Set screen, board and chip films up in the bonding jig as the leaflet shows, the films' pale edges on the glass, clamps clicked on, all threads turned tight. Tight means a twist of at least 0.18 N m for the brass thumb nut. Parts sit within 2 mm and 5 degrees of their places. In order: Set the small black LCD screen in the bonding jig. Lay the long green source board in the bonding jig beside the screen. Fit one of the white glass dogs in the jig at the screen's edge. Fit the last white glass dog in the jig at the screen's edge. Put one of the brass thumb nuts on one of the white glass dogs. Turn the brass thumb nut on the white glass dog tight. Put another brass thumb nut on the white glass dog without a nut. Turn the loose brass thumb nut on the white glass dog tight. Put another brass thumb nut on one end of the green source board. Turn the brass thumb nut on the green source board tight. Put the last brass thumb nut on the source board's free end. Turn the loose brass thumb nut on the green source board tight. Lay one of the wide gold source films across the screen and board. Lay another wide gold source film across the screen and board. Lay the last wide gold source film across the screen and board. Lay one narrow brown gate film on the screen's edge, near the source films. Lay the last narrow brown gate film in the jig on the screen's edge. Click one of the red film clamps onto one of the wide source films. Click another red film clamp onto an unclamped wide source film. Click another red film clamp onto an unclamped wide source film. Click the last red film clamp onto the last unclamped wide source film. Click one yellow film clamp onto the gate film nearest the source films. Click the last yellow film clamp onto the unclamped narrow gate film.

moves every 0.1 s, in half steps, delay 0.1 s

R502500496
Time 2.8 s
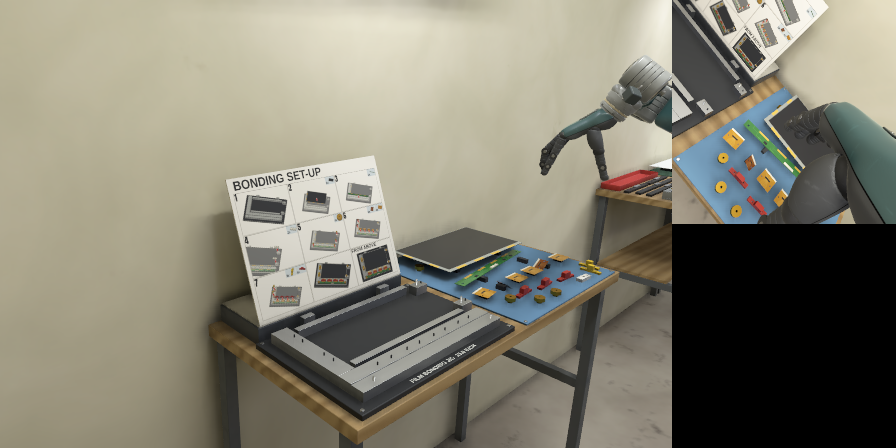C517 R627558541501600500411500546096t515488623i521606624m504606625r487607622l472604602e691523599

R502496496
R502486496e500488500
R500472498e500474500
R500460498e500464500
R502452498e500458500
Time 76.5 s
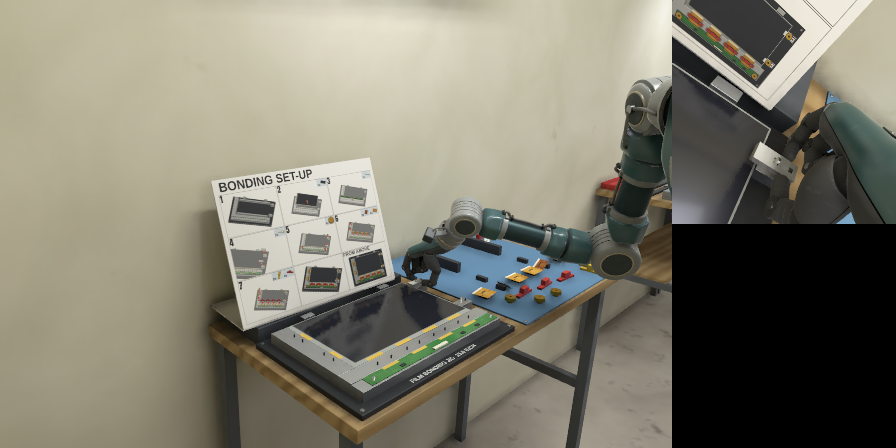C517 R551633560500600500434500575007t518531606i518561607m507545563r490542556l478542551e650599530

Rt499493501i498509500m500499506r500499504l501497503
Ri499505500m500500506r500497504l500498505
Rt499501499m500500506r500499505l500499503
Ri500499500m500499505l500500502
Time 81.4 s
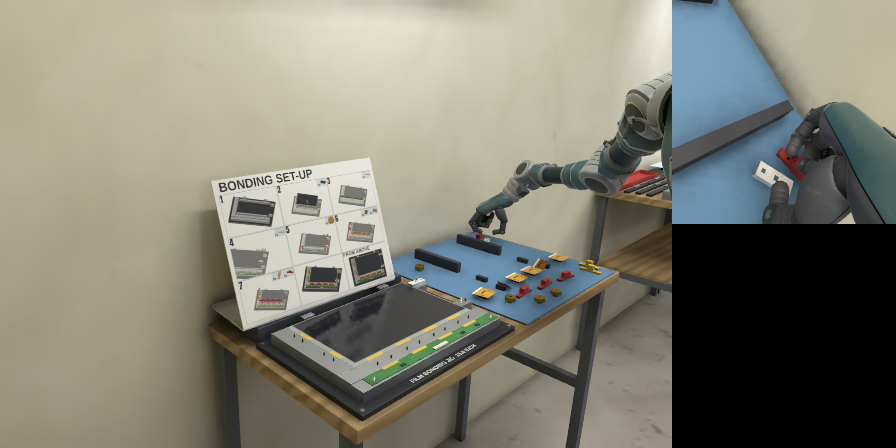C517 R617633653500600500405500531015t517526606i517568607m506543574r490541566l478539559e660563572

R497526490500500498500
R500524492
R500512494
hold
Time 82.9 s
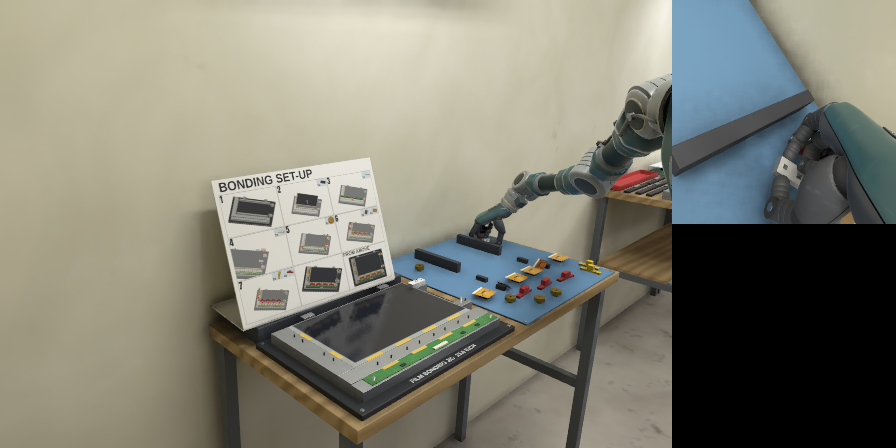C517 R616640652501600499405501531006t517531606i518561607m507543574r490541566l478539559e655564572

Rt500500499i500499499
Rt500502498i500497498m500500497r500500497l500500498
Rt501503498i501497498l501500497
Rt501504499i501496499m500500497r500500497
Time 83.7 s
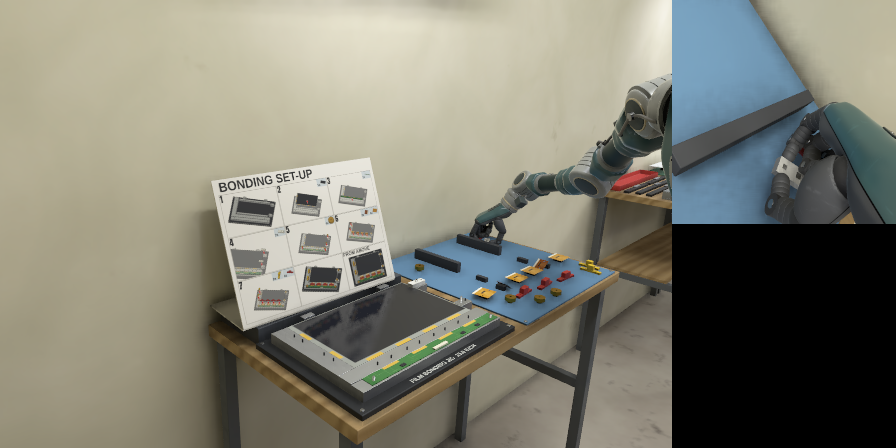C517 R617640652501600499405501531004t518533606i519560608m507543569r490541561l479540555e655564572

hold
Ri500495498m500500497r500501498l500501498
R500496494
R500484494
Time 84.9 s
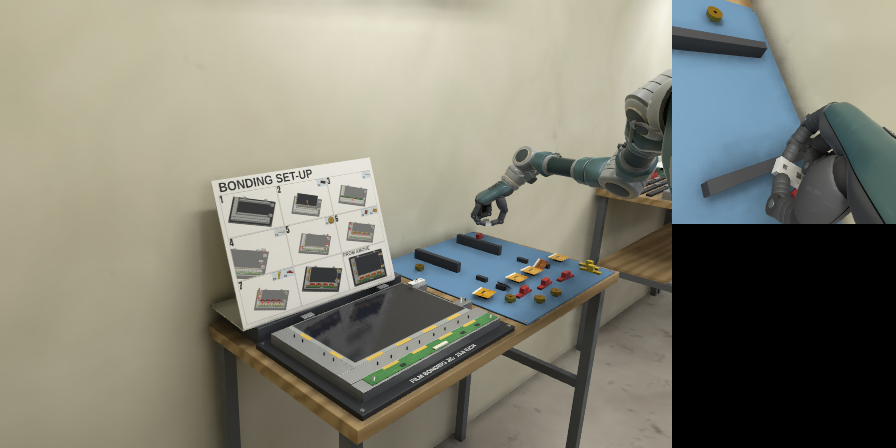C517 R612621638501600500400501501005t518533606i518560608m507545563r490543556l478542551e672564568

R459500388498428502500e496508496
R459500388498430502500
R459500388498430500500
R459500388498428500500
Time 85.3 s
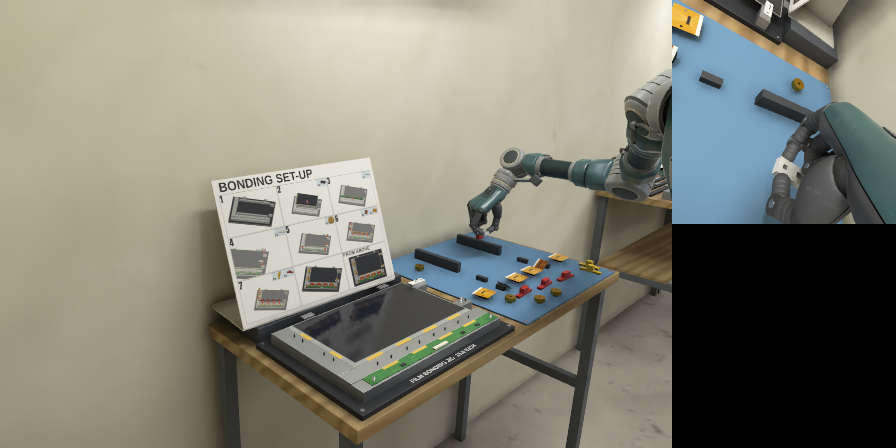C517 R603620615501600501412501453005t518533606i518560608m507545563r490543556l478542551e673565566

R459500388500428502500
R459500388500428502500
R459500388498430500500
R457500388498430500500
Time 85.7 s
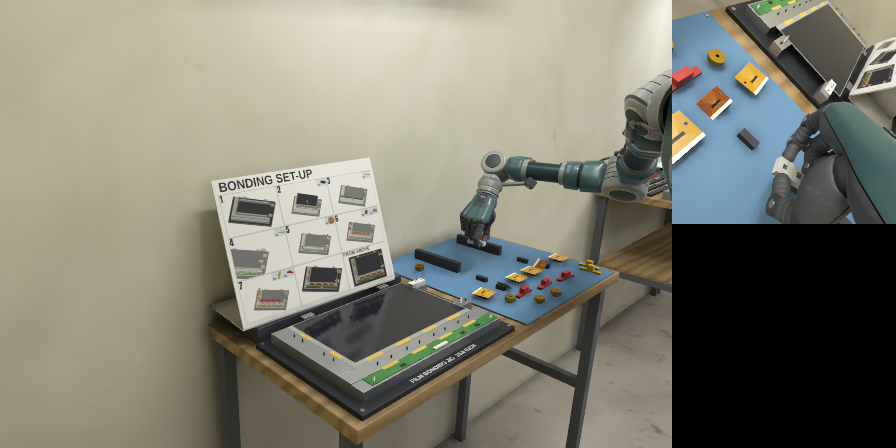C517 R595620592501600501446501416005t518533606i518560608m507545563r490543556l478542551e670566567

R457498388498428500500
R459498390498428500500e439488522
R459500390498430500500
R459500390498430500500
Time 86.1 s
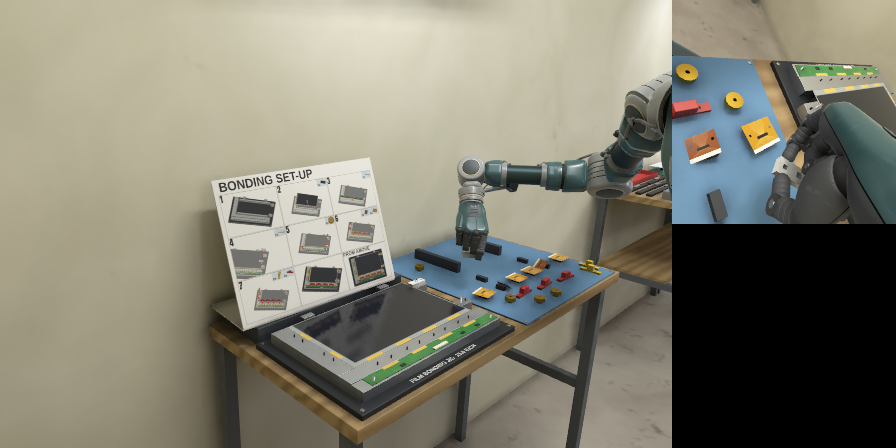C517 R586620569501600501495501400005t518533606i518560608m507545563r490543556l478542551e660565571

R459498390498430502500
R459500392500430502500e406498502
R461506396500434502500e401500494
R469516416498446500500e415506485
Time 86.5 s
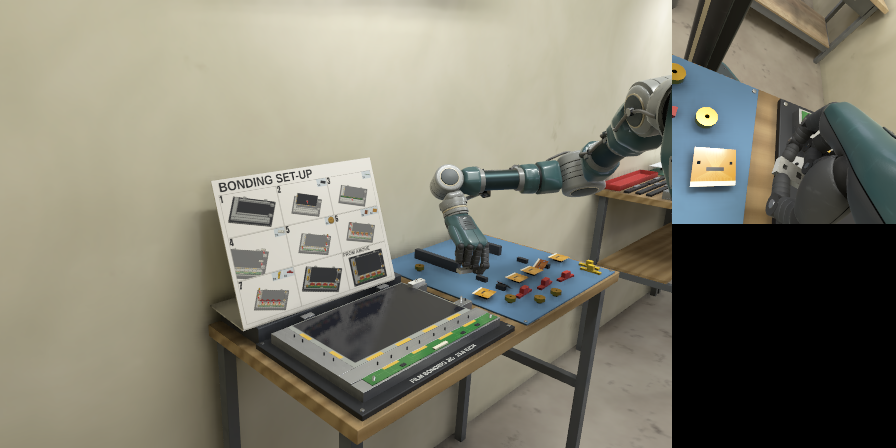C517 R578621547500600501544500410005t518533606i518560608m507545563r490543556l478542551e643565572

R483530445498466500500e447518479
R492532472498484500500
hold
R502504498
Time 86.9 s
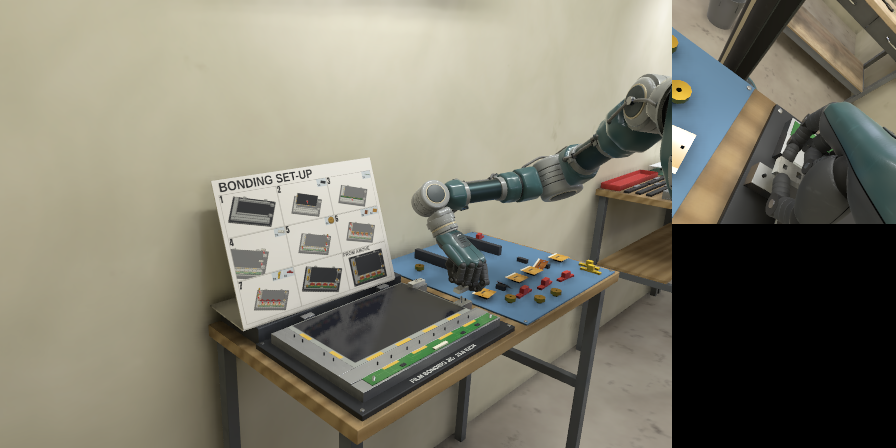C517 R573626534500600500567500426005t518533606i518560608m507545563r490543556l478542551e631568569

R502498500500500502500
hold
hold
hold
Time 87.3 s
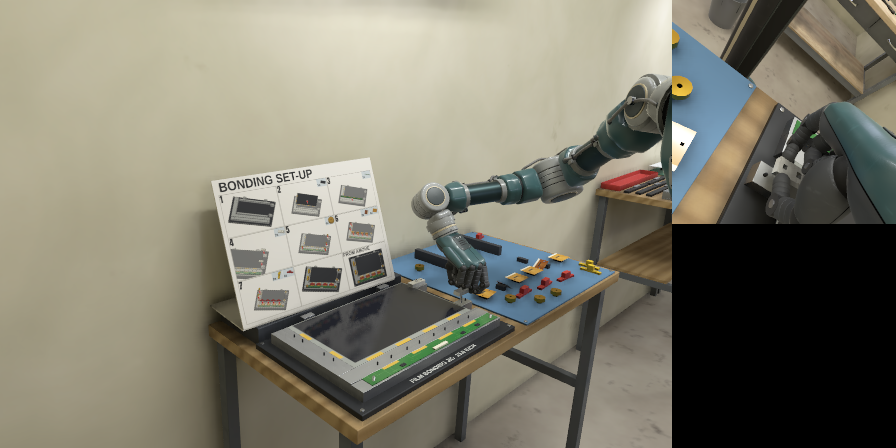C517 R573626534500600500567500426005t518533606i518560608m507545563r490543556l478542551e631568569

hold
R504500500
R504500502
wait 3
R502506498498502496500
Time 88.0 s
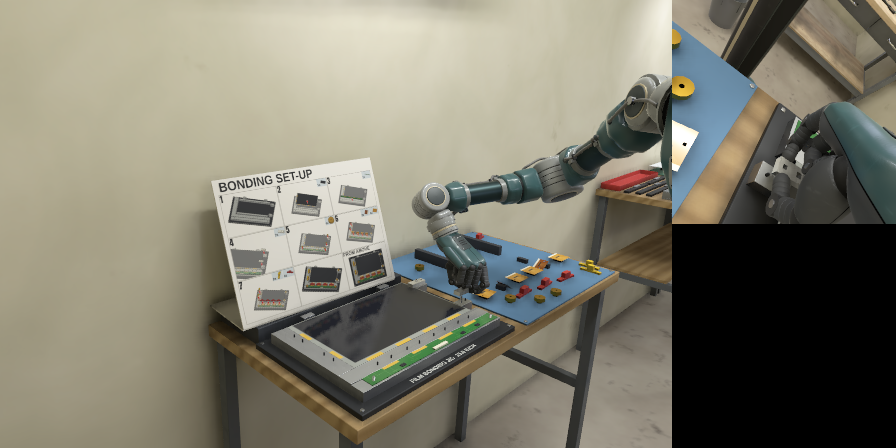C517 R573627535500600500567500426005t518533606i518560608m507545563r490543556l478542551e631568569

R500512498498504492500e488498499
hold
R500502500
hold
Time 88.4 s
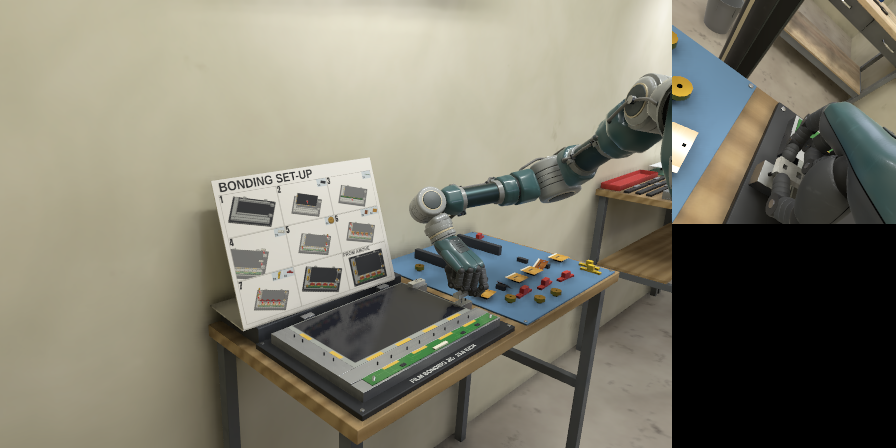C517 R573628535503600498566497425005t518533606i518560608m507545563r490543556l478542551e629567568

R504498498500500500500
R502498498
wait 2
R502502500
R502506500
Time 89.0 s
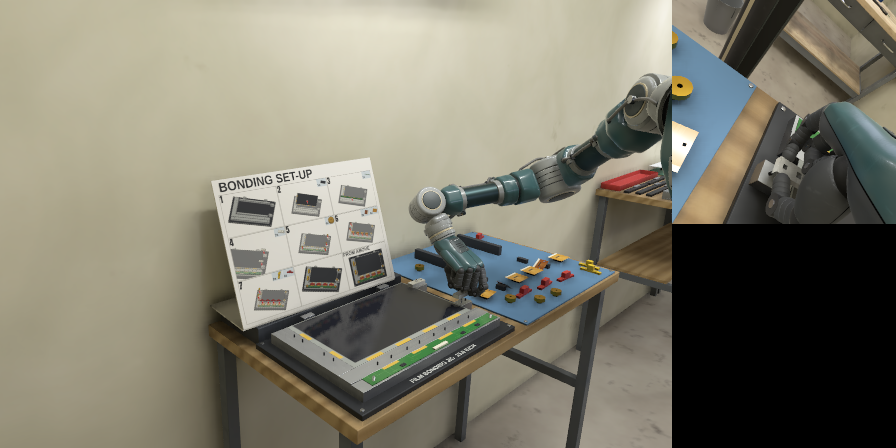C517 R573628535504600498566496425005t518533606i518560608m507545563r490543556l478542551e629567568

R502508500
R502506498
hold
R502500498
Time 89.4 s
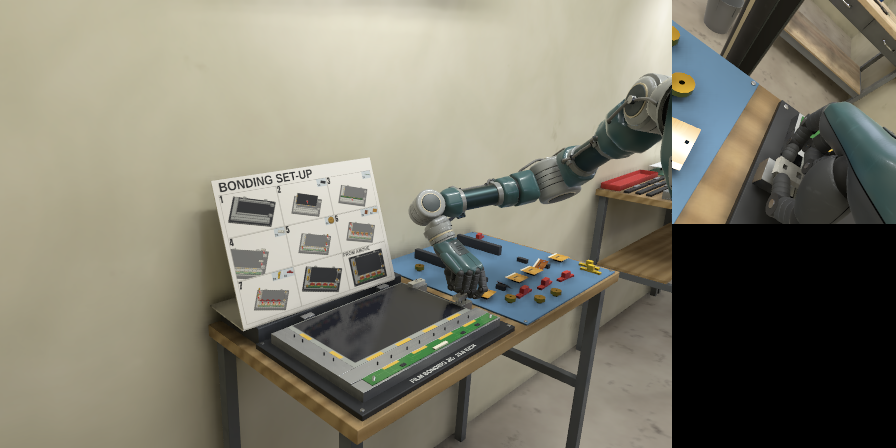C517 R573630535504600498566496425005t518533606i518560608m507545563r490543556l478542551e629568568

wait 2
R502504500
R502510500
R502514498
R502512498
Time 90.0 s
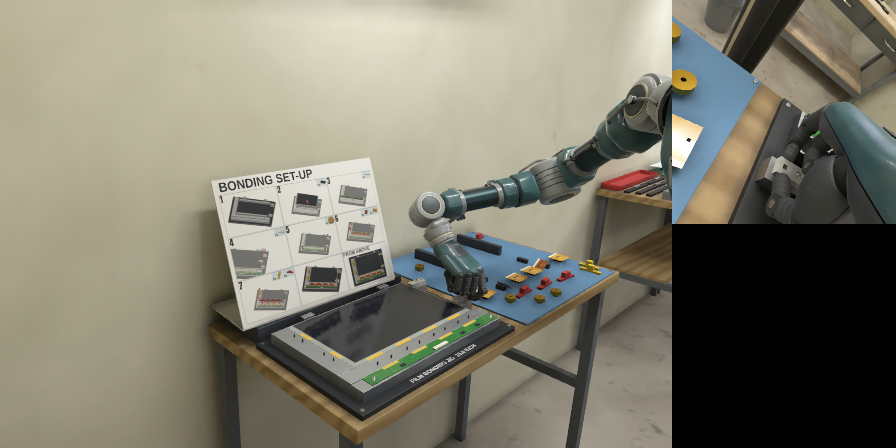C517 R573632535504600498566496425005t518533606i518560608m507545563r490543556l478542551e629568568

R502506498
R502502498
hold
hold
Rt500501500i500497499
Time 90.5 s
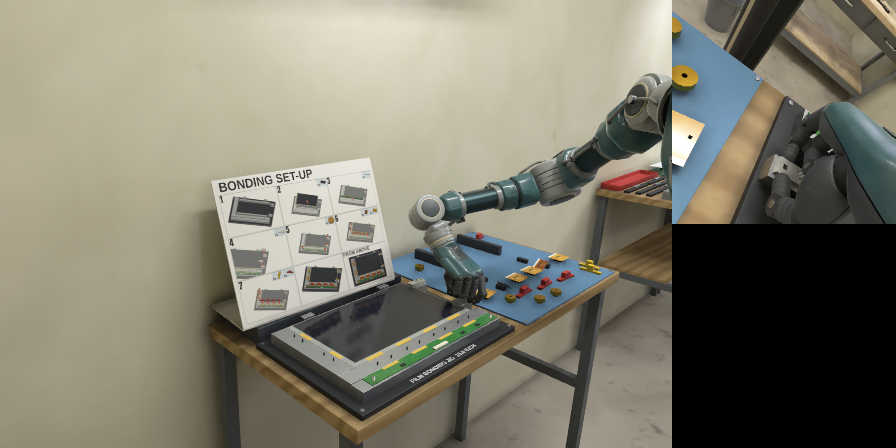C517 R573633535503600498566496425005t518533606i518560608m507545563r490543556l478542551e629569567

Rt500500501i500499500
Rt500499500i500501500
Rt500498500i500502500
Rt500497500i500503500
Rt500497500i500503500
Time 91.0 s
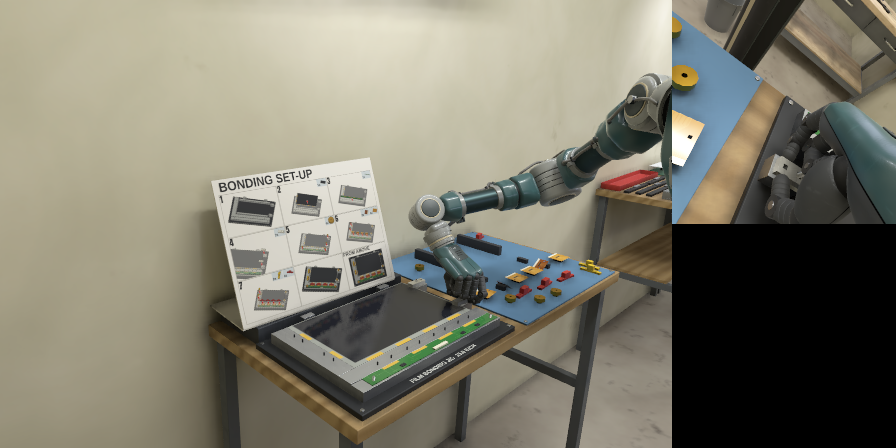C517 R573633535504600498566496425007t518531606i518561608m507545563r490543556l478542551e629569567

Rt500493500i499508500m500499504r500499502l501498502
Rt499493500i498508500m500498507r500498506l500499503
Ri499505500m500498508l500498506
Rt500500501i500501500m500500506l500499504
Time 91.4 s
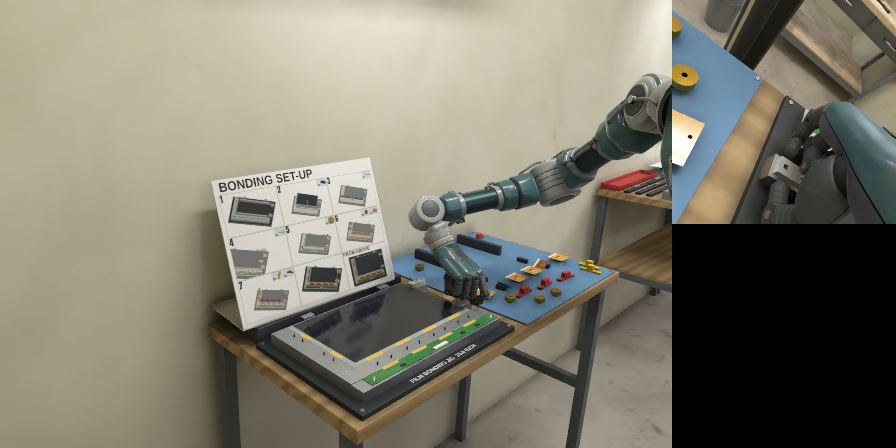C517 R573633535504600498566496425017t517524606i517569608m507543568r490541560l478541553e629569567

Rt500502500i500499500m500500504r500500502
Rt500502500r500500502l501500502
Ri500499500m500500502r500500502
Rr500500502
Rr500500502l500500502
R502488498
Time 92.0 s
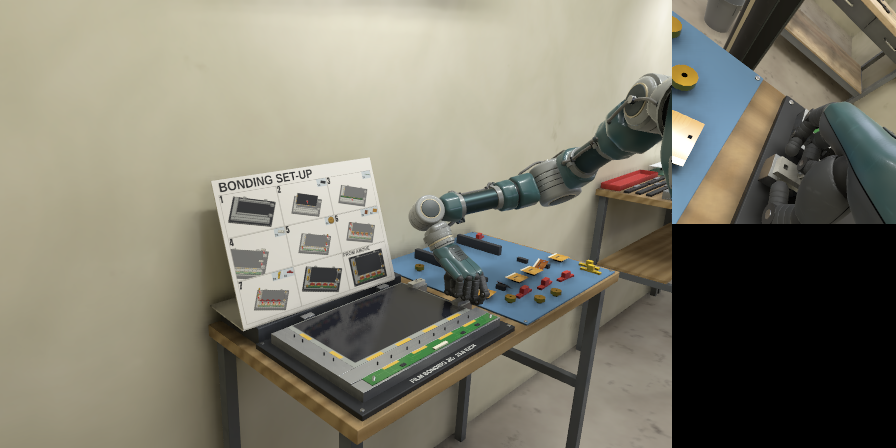C517 R573633535504600498566496425015t517526606i517568608m507543574r490541564l479539558e629569567

R502472498m499500500
R502454498
R502440498e497464524
R502440498e496456526
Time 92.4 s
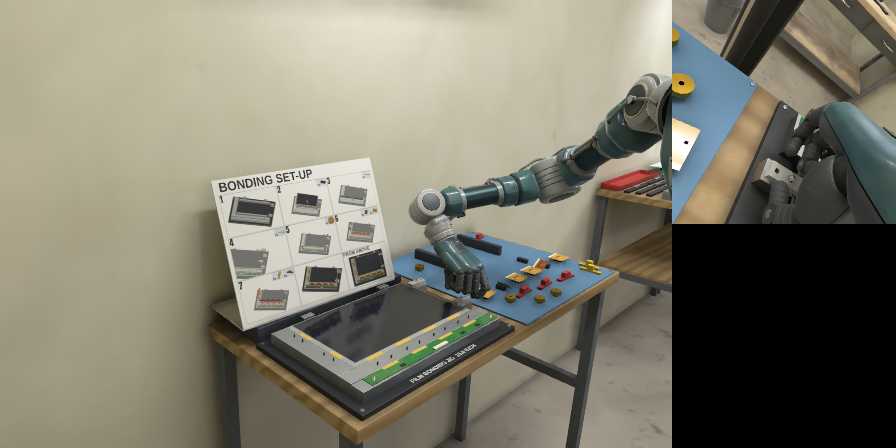C517 R573628535503600498566496425015t517526606i517568608m506543574r490541566l478539560e629567569

R502452500e497466520
R502470498
R502486498
hold
